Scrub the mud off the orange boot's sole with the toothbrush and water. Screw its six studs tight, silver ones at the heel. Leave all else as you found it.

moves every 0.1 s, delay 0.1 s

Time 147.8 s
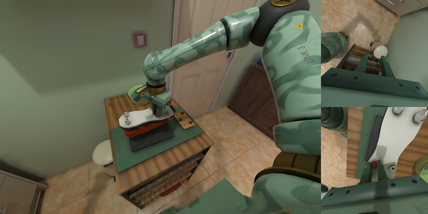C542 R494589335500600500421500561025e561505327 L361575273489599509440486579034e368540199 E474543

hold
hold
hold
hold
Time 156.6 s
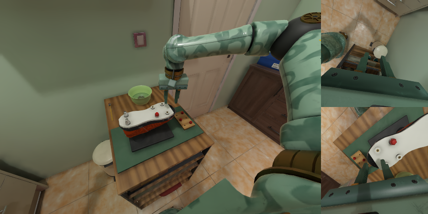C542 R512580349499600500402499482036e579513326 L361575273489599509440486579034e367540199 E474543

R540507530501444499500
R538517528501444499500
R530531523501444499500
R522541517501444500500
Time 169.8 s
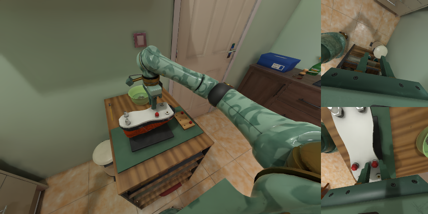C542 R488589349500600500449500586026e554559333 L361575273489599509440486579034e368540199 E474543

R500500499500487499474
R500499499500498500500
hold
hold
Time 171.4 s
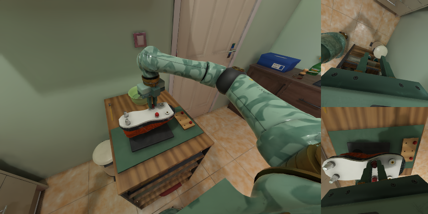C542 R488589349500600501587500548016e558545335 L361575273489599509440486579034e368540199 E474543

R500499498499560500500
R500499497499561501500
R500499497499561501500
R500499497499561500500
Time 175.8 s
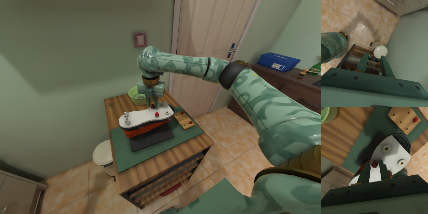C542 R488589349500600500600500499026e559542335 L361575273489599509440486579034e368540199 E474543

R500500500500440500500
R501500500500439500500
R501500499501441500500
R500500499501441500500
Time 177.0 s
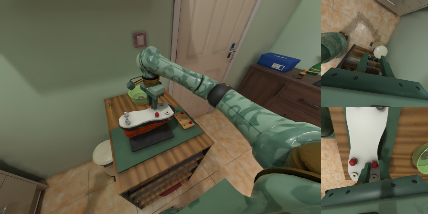C542 R488589349500600500432500573026e554560333 L361575273489599509440486579034e368540199 E474543

hold
hold
hold
hold
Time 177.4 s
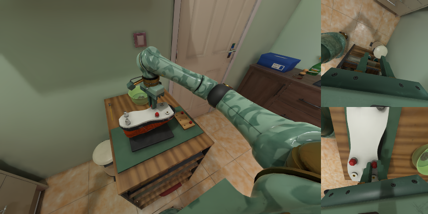C542 R488589349500600500432500573016e554560333 L361575273489599509440486579034e368540199 E474543

R500499499500525500500
R500499499500550500500e505488503
R501499499500559500500
R501499499500560500500
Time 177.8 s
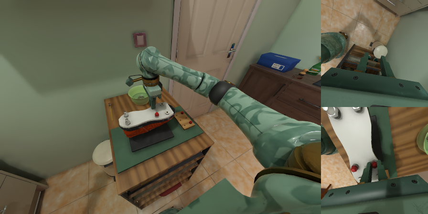C542 R488589349500600500472500596016e555557333 L361575273489599509440486579034e368540199 E474543

R501499499500560500500
R500499499500560500500
R500499498499560500500
R500499498500559501500
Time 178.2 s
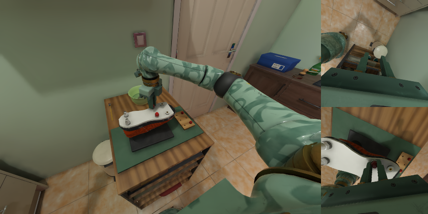C542 R488589349500600500566500575016e558547335 L361575273489599509440486579034e367540199 E474543

R500500498500559501500
R500500498499560500500
R500500498499560500500e501487500
R500500498499559500500
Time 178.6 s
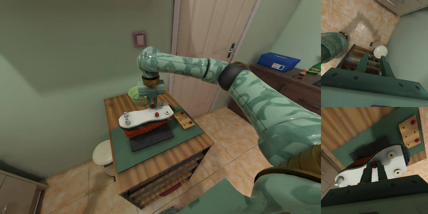C542 R488589349500600501600500506016e559542335 L361575273489599509440486579034e367540199 E474543

R500500498499559500500
R500500498499559501500
R499500498499559501500
R499500498499559500500
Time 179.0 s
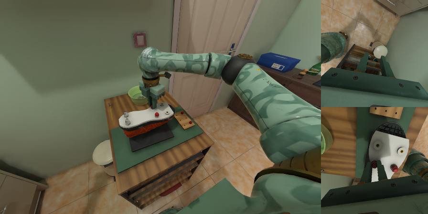C542 R488590349500600501568500426016e560536335 L361575273489599509440486579034e368540199 E474543

R499500498499560500500
R499500498499560500500
R499500498499560501500
R499500498500559501500
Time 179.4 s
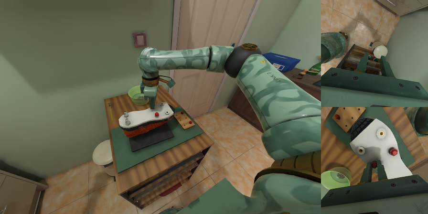C542 R488590349500600500474500403016e559527334 L361575273489599509440486579034e367540199 E474543

R499500498500559500500
R499500499499560500500
R499500499499560501500
R499500499500560501500
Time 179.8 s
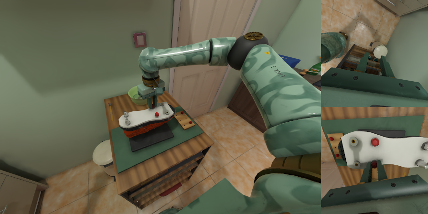C542 R488590349500600500409500460016e558521333 L361575273489599509440486579034e367540199 E474543

R499500499500560500500
R499500499499559500500
R499500499500560501500
R499500499500560501500e493479492
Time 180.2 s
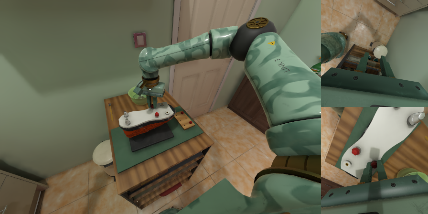C542 R488590349500600500406500535016e556515331 L361575273489599509440486579034e367540199 E474543

R499500499499560500500
R499500498499555500500
R499500499500536501500
R501500499500515500500
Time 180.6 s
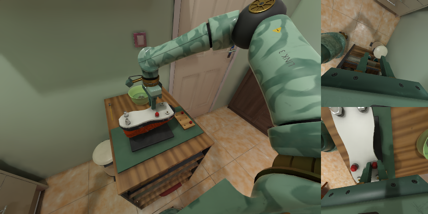C542 R488589349500600500464500593018e552506328 L361575273489599509440486579034e368540199 E474543

hold
hold
R501500499500501500510
R502500499500501500508
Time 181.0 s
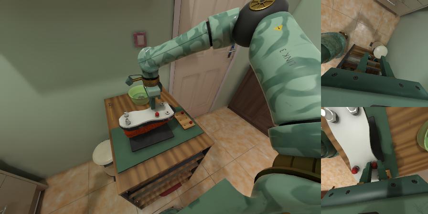C542 R488589349500600500467500594018e552506327 L361575273489599509440486579034e368540199 E474543

hold
hold
hold
hold
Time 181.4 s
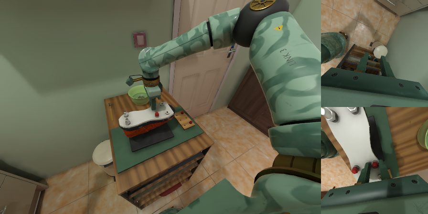C542 R488589349500600500468500595026e552506327 L361575273489599509440486579034e368540199 E474543

R502486500500475500500
R507475501500450500510
R523478503500441500500
R539487506501440500500
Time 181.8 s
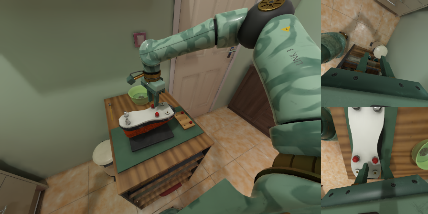C542 R493582350500600500421500561036e560508328 L361575273489599509440486579034e368540199 E474543

R549494508501441500500
R553497508500440499500
R554499508500441499500
R554501508500440499500
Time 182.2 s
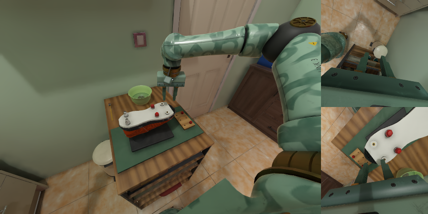C542 R514580353499600500403500477036e582518327 L361575273489599509440486579034e368540199 E474543

R552508508500440499500
R550517508501440499500e537525485
R543529507501440499500
R534538505500441499500
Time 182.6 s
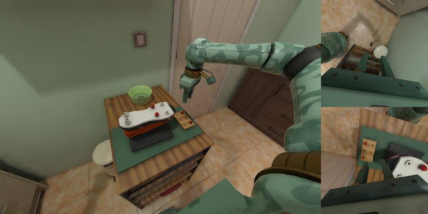C542 R535587357500600500457500410036e598529321 L361575273489599509440486579034e367540199 E474543

R525546504500441499500
R519549503501440500500
R514550502501440500500
R509548501501442500500e500516500
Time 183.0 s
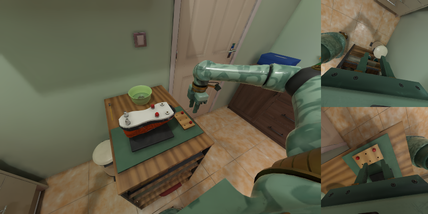C542 R544608359500600500543500410036e603540318 L361575273489599509440486579034e367540199 E474543

R504539501501452500500
R501527500501465500500
R500513500501482500500
R500504500
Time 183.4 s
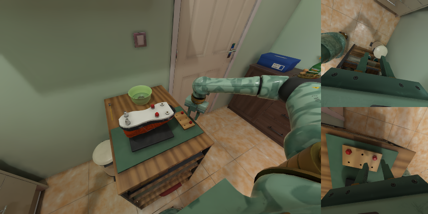C542 R545621359500600500583500444036e602544319 L361575273489599509440486579034e368540199 E474543

hold
R499500499500500500500
hold
hold
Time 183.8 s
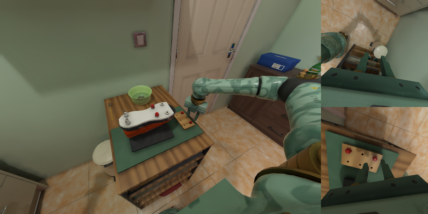C542 R545621359500600500583500445036e602544319 L361575273489599509440486579034e368540199 E474543

hold
R501511499
R501523499
R501525499
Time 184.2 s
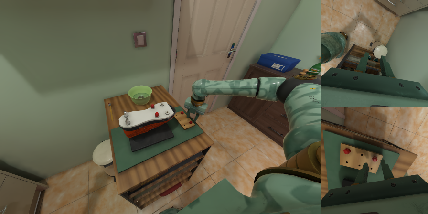C542 R545624359500600500583500445036e601545319 L361575273489599509440486579034e368540199 E474543

R500520499
R500511499
R500503500
hold
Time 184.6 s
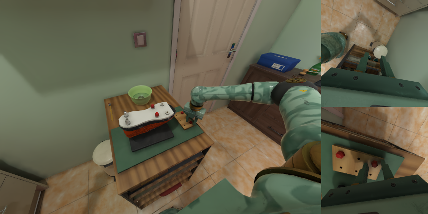C542 R545632358500600500583500445036e600548320 L361575273489599509440486579034e368540199 E474543

R500499500500500500464
hold
hold
hold
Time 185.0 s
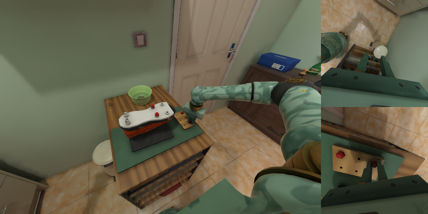C542 R545632359500600500583500445016e600548320 L361575273489599509440486579034e368540199 E474543

hold
hold
R500491499
R500481499500498500500
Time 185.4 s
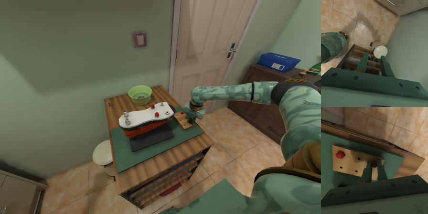C542 R545630358500600500583500445016e600548320 L361575273489599509440486579034e368540199 E474543

R501475500500487500500
R500471500500475500500
R500464500500470500500
R500456499500468500500
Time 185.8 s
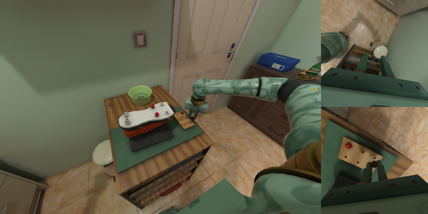C542 R545617359500600500596500472016e603544318 L361575273489599509440486579034e368540199 E474543

R500452499500460500500e504485497
R500453499500452500500
R497452498500448499500
R493454496500448499500
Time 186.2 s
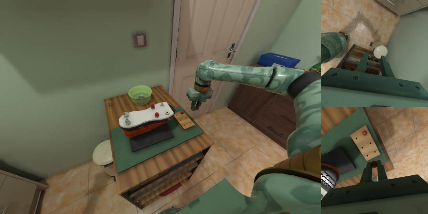C542 R544597358500600501593500538016e604539317 L361575273489599509440486579034e367540199 E474543

R483458492500448499500
R474464487500447500500
R466473484500447500500e481491514
R460482481500448500500e475492517
